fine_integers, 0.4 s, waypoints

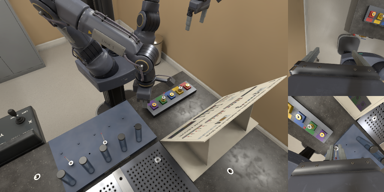R 456 -181 124, 0 0 -100, 62 -79 0, 15. L 311 301 239, 0 0 -100, 0 -100 0, 110. Base. Camera 762 -464 664, -48 43 -77, 67 74 0
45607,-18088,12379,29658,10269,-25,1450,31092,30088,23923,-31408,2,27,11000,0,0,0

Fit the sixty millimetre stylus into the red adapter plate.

46022,-8883,12592,26730,16528,7,21,31086,30092,23920,-31409,1,13,11000,3,2,4
